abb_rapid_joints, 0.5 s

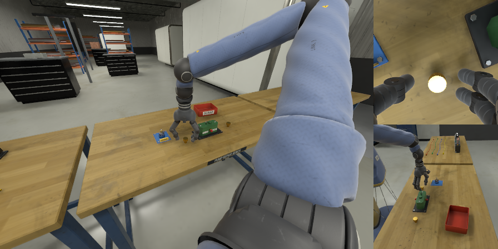R joints -11 126 8 131 -63 22 -80, 520 -487 38, 0 -1 -100, -74 -67 0, 63, tips 0 -43 177, 15 42 178, -15 42 178. Torso joints 536. Camera 115 -73 474, 59 -62 -52, -73 -69 0
MoveAbsJ [-11.2,125.8,8.5,130.6,-62.8,22.0,-79.9], vmax, fine, tool0;
g_MoveTo 62.7;
Set_thumb [0.0,-43.3,176.8];
Set_index [15.2,41.9,178.3];
Set_middle [-15.2,41.9,177.9];
Set_torso [535.8];

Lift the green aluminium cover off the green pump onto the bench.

MoveAbsJ [-3.9,126.8,7.7,127.9,-67.7,29.0,-68.3], vmax, fine, tool0;
g_MoveTo 63.4;
Set_thumb [0.0,-43.7,176.8];
Set_index [15.2,42.2,178.3];
Set_middle [-15.2,42.1,177.8];
